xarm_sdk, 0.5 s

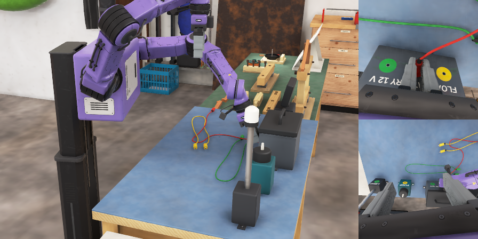R 396 -151 1278, 0 0 -100, 0 100 0, 94. L 615 -23 914, 43 -10 -90, 24 97 0, 13. Base. Camera 496 -1659 1610, -10 93 -36, 99 11 0
right.set_servo_cartesian([395.8, -150.9, 1278.0, -180.0, 0.0, -180.0])
right.set_gripper_position(850)
left.set_servo_cartesian([614.6, -23.4, 914.2, 179.9, 26.1, 166.2])
left.set_gripper_position(122)
base.move(0.0, 0.0, 0.0)

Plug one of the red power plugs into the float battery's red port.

right.set_servo_cartesian([395.8, -150.8, 1278.0, -180.0, 0.0, -180.0])
left.set_servo_cartesian([613.7, -23.7, 914.0, 179.9, 26.2, 166.2])
left.set_gripper_position(285)
base.move(0.2, 0.0, 0.0)
